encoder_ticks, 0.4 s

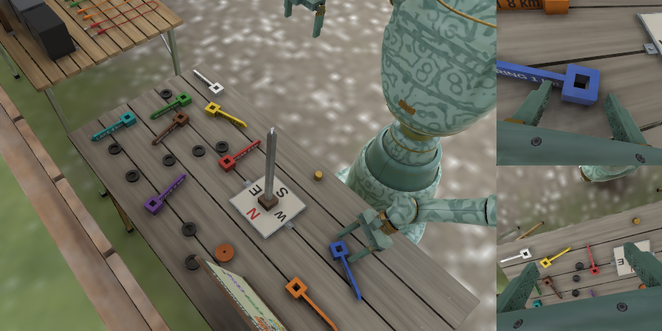R joints 161 70 -133 131 153 -113 91, 326 -311 1141, 0 0 -100, 0 100 0, 110. L joints 60 40 -105 89 1 -39 -77, 528 170 739, 69 -27 -67, -37 -93 0, 68. Torso joints 340. Base. Camera 1069 414 1871, -35 -47 -81, -79 61 -1
3882,2844,534,3541,3794,765,3082,110,2736,2498,850,3061,2060,1604,1174,68,340,0,0,2048

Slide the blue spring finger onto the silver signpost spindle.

3881,2844,534,3541,3794,765,3082,110,2725,2491,855,3043,2045,1613,1179,29,340,0,0,2048
